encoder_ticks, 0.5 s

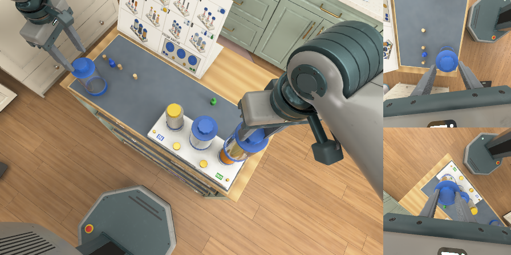R joints 109 41 -87 108 108 -100 -151, 550 -200 332, 0 0 -100, -64 77 0, 43. L joints 104 64 -100 119 97 -89 -21, 510 356 197, 0 0 -100, -97 -26 0, 62. Torso joints 795. Base. Camera 350 -139 785, 28 13 -95, 55 -83 5
3286,2514,1060,3273,3279,907,328,43,3234,2776,907,3401,3146,1036,1811,62,795,0,0,2048

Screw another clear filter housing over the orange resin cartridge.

3189,2530,1016,3332,3176,991,350,33,3233,2777,907,3402,3144,1037,1811,62,797,0,0,2048
